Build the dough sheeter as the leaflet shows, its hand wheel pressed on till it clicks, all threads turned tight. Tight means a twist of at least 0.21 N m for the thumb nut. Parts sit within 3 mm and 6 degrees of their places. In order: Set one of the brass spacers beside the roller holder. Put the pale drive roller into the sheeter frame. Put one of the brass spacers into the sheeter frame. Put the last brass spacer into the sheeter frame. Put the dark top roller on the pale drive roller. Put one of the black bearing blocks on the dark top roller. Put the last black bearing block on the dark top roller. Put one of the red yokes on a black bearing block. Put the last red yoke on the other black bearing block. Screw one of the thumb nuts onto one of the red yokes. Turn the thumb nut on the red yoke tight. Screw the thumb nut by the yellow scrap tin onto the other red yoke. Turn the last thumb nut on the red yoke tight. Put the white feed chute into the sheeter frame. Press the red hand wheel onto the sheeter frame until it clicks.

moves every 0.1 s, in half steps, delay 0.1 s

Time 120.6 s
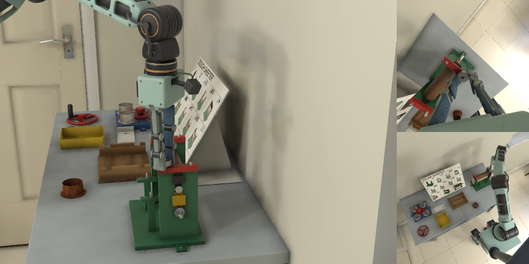C519 R480614532500600501460501408028e407524576

R498500501498498501510
hold
R500498500
hold
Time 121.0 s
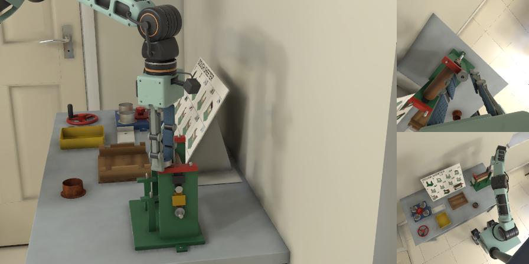C519 R480613532499600500460500408039e407524577

R500500500500492500500
R500500500500452500500
R500500500501408502500
R499500498501388502500
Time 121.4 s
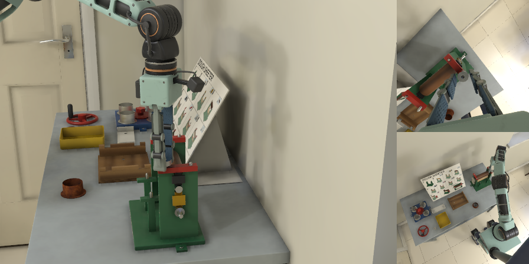C519 R480613532499600500495500400039e406523575

R500500500502386499500
R500500500502384499500
R500500500500384500500
R502500499501386502500
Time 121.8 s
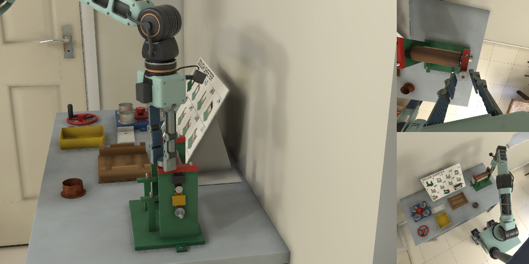C519 R480614532499600500572501431039e404520570

R501498502501384502500
R500500500501386502500
R500500500502384499500
R500500500502386499500
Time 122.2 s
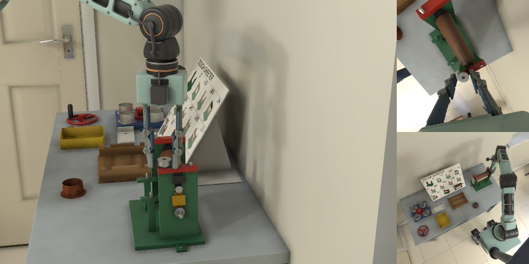C519 R480613532499600500599501511039e402519565

R499500498500384500500
R500500500501384502500
R500500500501384502500
R500500500501384502500
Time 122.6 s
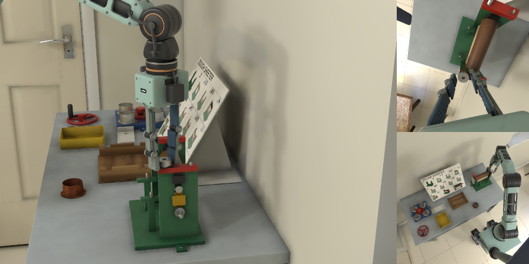C519 R480614532498600500556501583039e401519560

R500500500500384500500
R500500500502386499500
R500500500501386502500
R500500500501384502500
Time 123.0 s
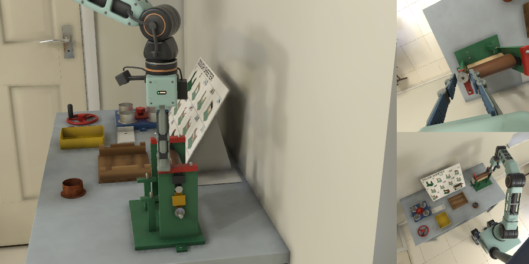C519 R480613532499600500474500597039e399518555

R500500500501382502500
R499500498500384500500
R500500500502384499500
R501500502503384501500
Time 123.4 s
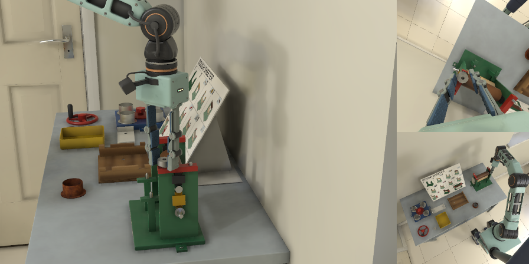C519 R480613532499600500409499541038e397519549

R500500500501386502500
R502500499500384500500
R500500500500386500500
R500502500500384500500
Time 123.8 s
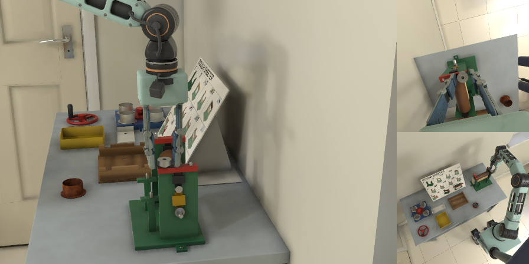C519 R480613532499600500410499457039e396520544

R500502500500386500500
R500500500501384502500
R500498500501392502500e495514470
R500500500502432499500
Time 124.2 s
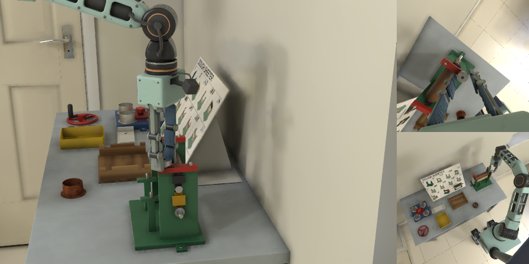C519 R480613533499600500472499404039e395522539

hold
hold
R501500502500500500500
hold
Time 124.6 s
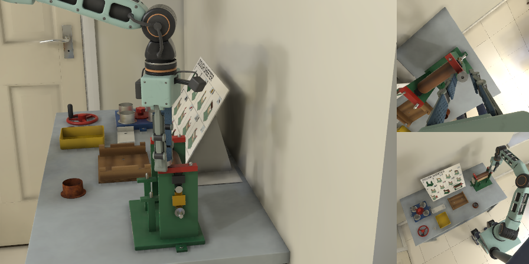C519 R480613532499600500482500402039e395523537

R500500500500500500461
hold
hold
hold
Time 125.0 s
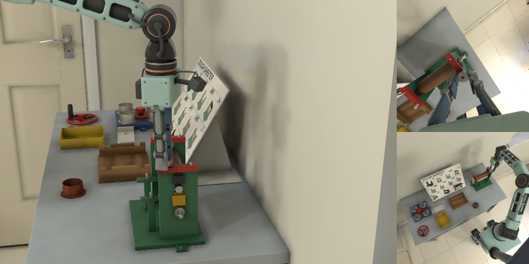C519 R480613532499600501482500402028e395523537

hold
hold
R499500498500508500500
R499500498500548500500
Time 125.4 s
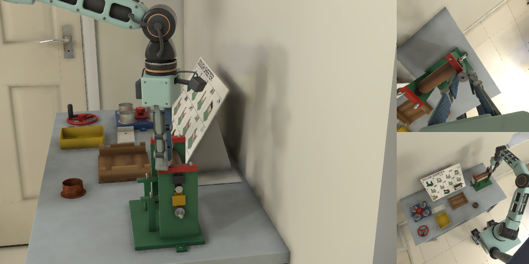C519 R480613532499600501480500402027e395523537

R499500498500590500500
R499500498498608501500
R499500498498614501500
R499500498498612501500
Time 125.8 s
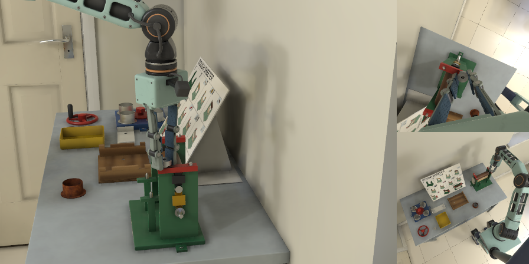C519 R480614533499600500418500442026e396521542

R499500498498612501500
R499500498498612501500
R499500498498612501500
R497500499498612501500
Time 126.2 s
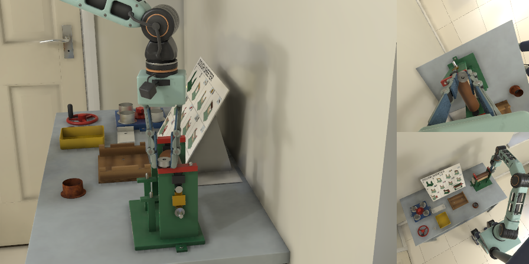C519 R480614533499600500403499523026e397519547

R497500499498612501500
R497500499498612501500
R497500499498610501500
R497500499498612501500
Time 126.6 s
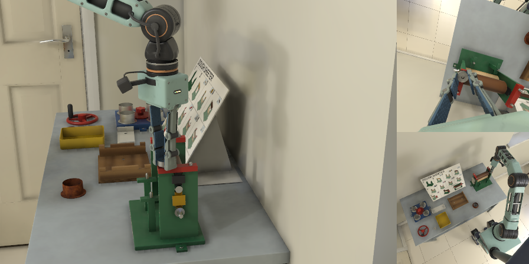C519 R480614532499600501452499588026e399519553

R497500499498612501500
R496500499498614501500
R496500499498612501500
R496500499498614501500
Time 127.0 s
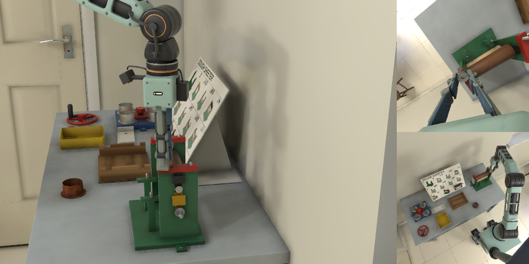C519 R480614532499600501534499594026e400518558

R496500501498612501500
R496500501498612501500
R496500501498612501500
R496500501498612501500
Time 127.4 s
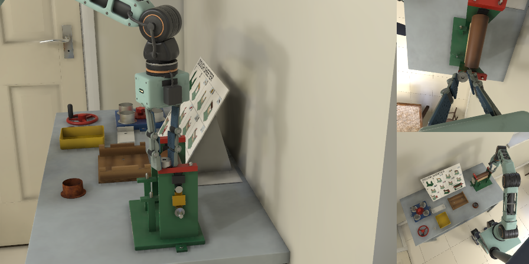C519 R480614532499600501593500536026e402519563

R496500501498612501500
R496500501498612501500
R498500501498614501500
R498500501498612501500
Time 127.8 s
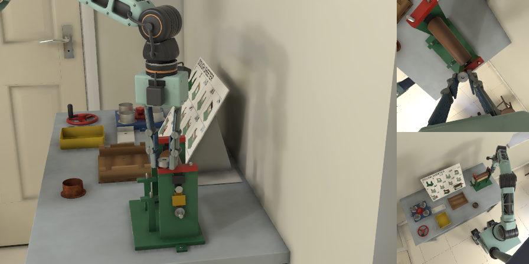C519 R480614532499600501589501455026e404520568

R498500501498614501500
R498500501498612501500
R498500501498604501500
R498500501498570501500
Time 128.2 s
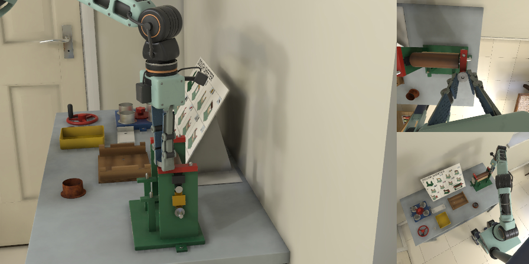C519 R480614532499600500528501404027e405522573

R501500502500528500500
R500500500
hold
R500500500500502500512
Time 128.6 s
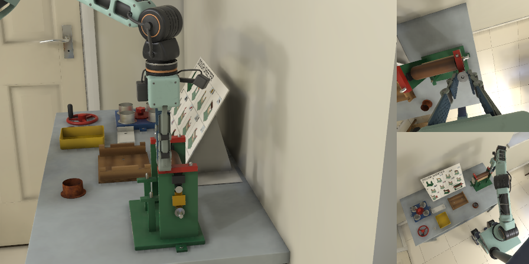C519 R480614532499600500517500402028e406522573

hold
hold
hold
R500496500
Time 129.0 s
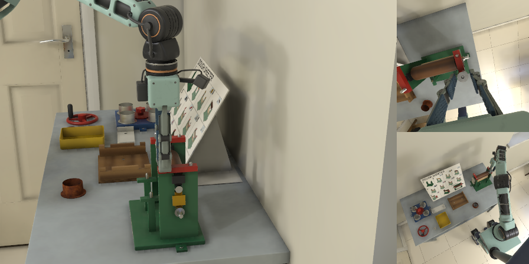C519 R480614532499600500517500401040e406522573

R500482500
R499466504500498500500
R490456520500488500500
R478458543500472500508
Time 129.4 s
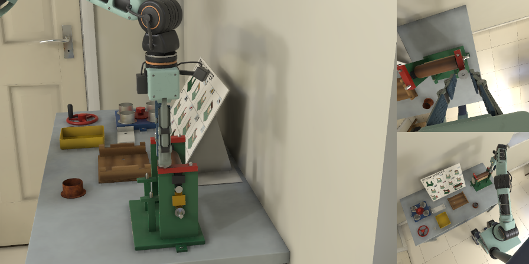C519 R479608534499600500520501402040e403519574

R464474572500454500500
R455494594500442500500
R450506606500436500500
R450506604501434502500
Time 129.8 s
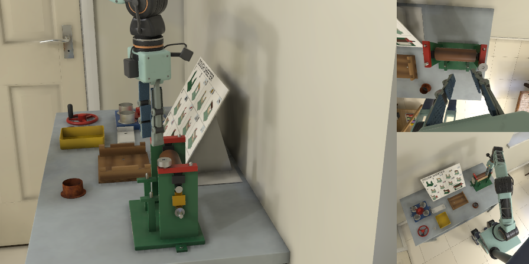C519 R470605553500600500557500418048e392507583

R451506602501434502500
R452506599501436502500
R451506602501436502500
R450506604501436502500
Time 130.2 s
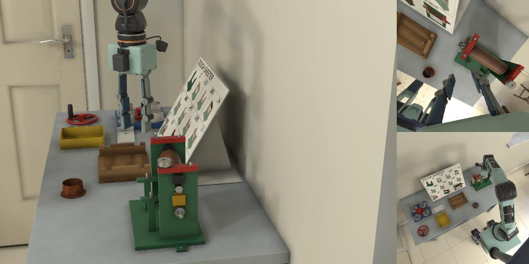C519 R459606575500600500589500455048e380499589

R450506604500436500500
R451506602500436500500
R451506602501436502500
R450508604501434502500
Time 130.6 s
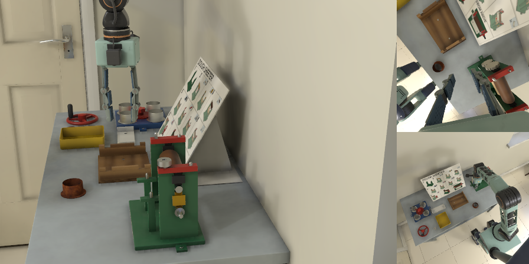C519 R447608597500600499600500503048e371495592

R451510602503436501500
R451512602503436501500
R450514604501436502500
R450518604500436500500
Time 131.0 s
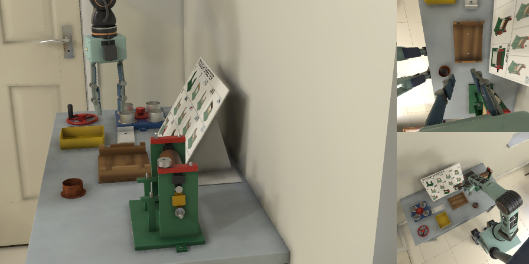C519 R436610619500600500587500550048e366493595

R450522606500434500500
R451522602501436502500
R450526604501436502500
R451528602502436499500
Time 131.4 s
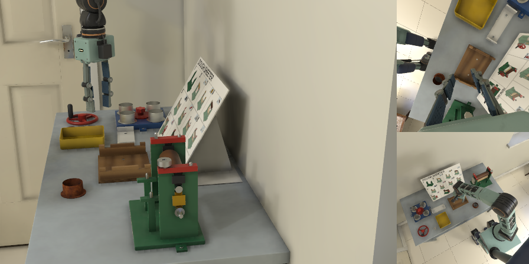C519 R425615642500600499552501585048e366495602

R451530602502436499500
R450532604503436501500
R449534603501436502500
R450532600500438500500
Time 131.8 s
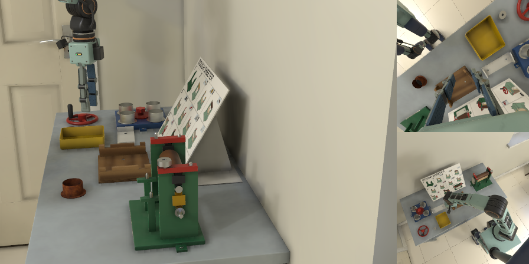C519 R414622664499600499506501600048e368500611

R451532602502436499500
R451532602502436499500
R451532602502436499500
R449534603502436499500
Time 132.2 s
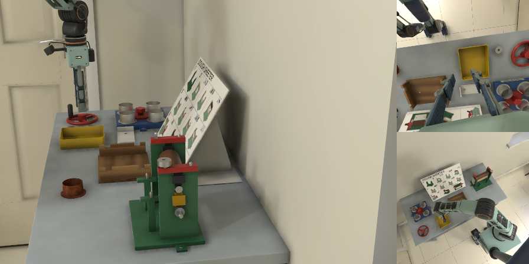C519 R403629686500600499459501591048e371508623

R451534602500438500500
R452532599500438500500
R452532598502440499500
R457534587502446499500
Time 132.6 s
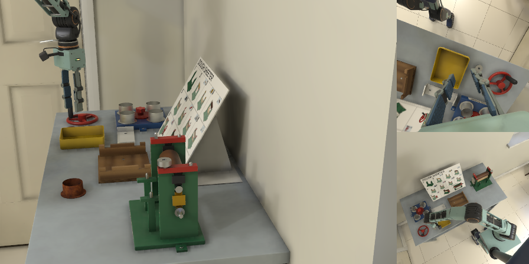C519 R393636708500600499422501562048e371520636

R467540567502458499500e507558542
R482546542502474499500e509546529
R493540517503488501500e506530517
R496530506
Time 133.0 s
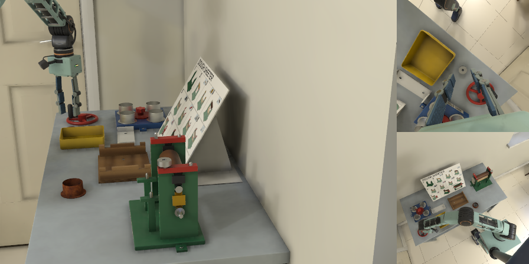C519 R387645718500600499410500543048e372531644

R501518502
R500508500
hold
hold
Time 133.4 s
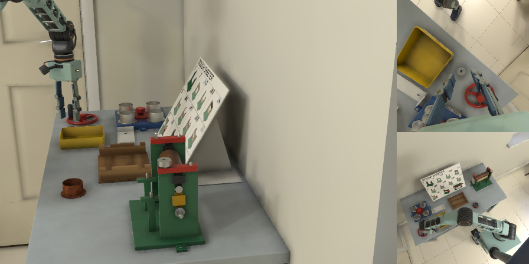C519 R387648718500600500410500543048e372532645

R502500499
hold
hold
hold
R503514497
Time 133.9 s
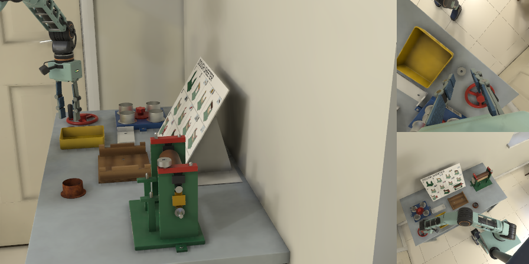C519 R387648718500600500410500543048e373532644

R504528494
R505540496
R504542499
R502536499
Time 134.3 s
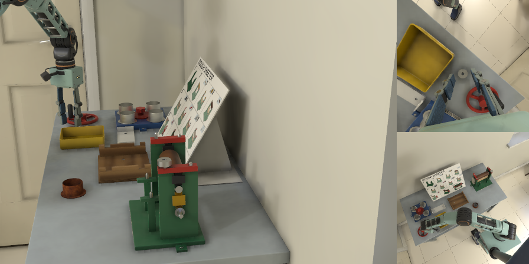C519 R388656717500600499410500543048e374536646

R500524500500500500460
R498512501500500500460
R500504500500500500460
R500500500502500499463
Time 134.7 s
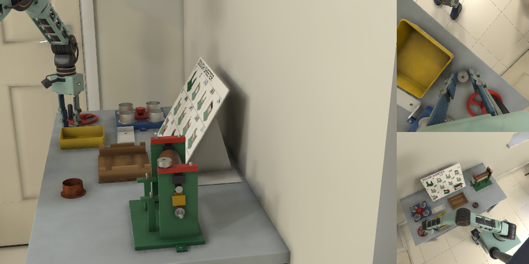C519 R388659717500600499410500543028e374538647

hold
hold
R500496500
R500480500
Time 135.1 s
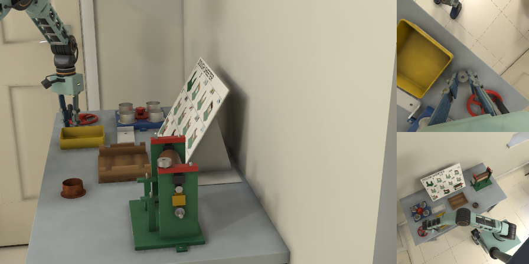C519 R388659717500600500410500543027e374538647

R502460499
R504432492500496500500
R511408482498492501500
R524402459498482501500
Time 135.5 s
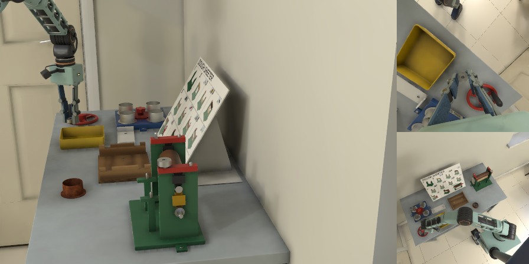C519 R389645715500600500409500541027e373529642

R538414435498472501500
R550438415498464501500
R557460402498458501500
R563470396497456499500
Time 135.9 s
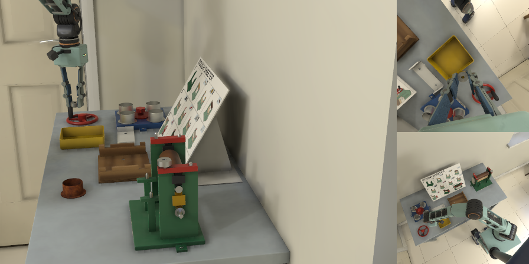C519 R399631698500600500401500516027e378515626

R562474394497456499500
R559476397498454501500
R561476394498454501500
R561474396498456501500
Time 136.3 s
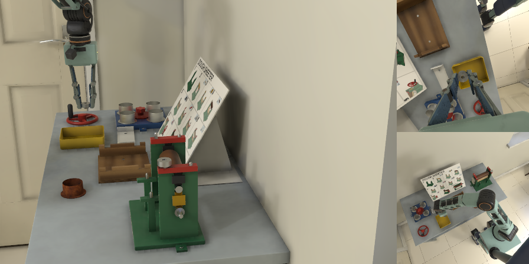C519 R413625675500600500402500482027e382507608

R562474398498454501500e515480422
R563474396497454499500e512484420
R562476394497454499500e506486427
R559476395498454501500
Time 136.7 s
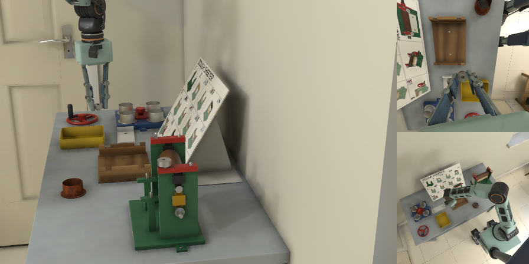C519 R427619653501600500414501450027e384503591

R561474396498456501500
R563474396498456501500
R559474397498454501500
R561476396497454499500
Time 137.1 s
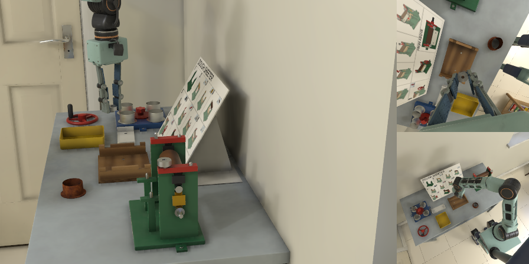C519 R440614630500600500435500424027e385501577

R561476394499454498500
R561476394500454500500
R562474394498454501500
R561474396497454499500
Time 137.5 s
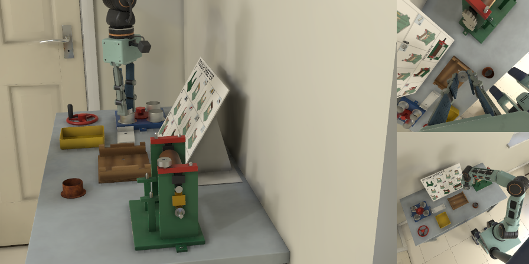C519 R453608608500600501465500406027e386503564

R561476396497454499500
R559476397497456499500
R557478404500458500500
R547488418500464500500
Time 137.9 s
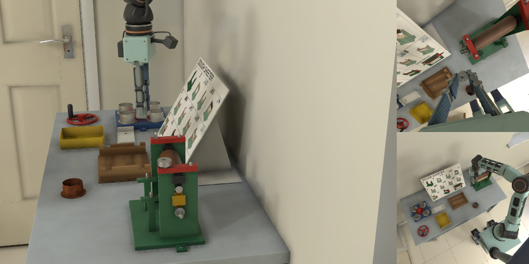C519 R467603586500600501498501400027e389508553

R535504438498472501500
R521516466497484499500
R510524486499494498500
R501518497
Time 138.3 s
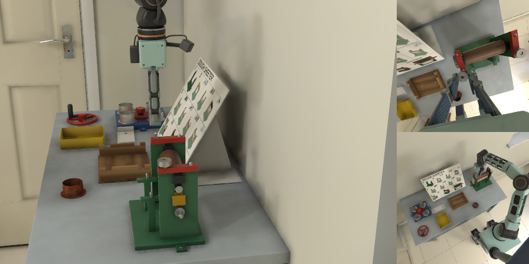C519 R472606577500600501511501401027e392513549

R500508500
hold
hold
hold
R498506501498486501500
